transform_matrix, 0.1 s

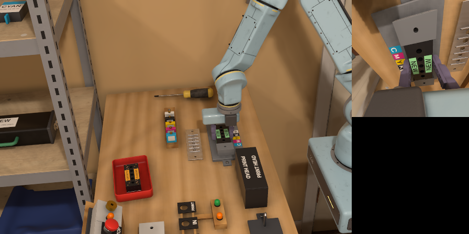R 430 -84 890, 0 0 -100, 100 0 0, 39. Base. Camera 592 1047 1755, -1 -82 -57, -100 5 -7
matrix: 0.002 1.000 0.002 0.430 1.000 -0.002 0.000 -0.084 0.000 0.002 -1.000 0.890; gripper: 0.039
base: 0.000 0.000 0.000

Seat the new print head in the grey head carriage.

matrix: 0.002 1.000 0.002 0.430 1.000 -0.002 0.000 -0.084 0.000 0.002 -1.000 0.889; gripper: 0.052
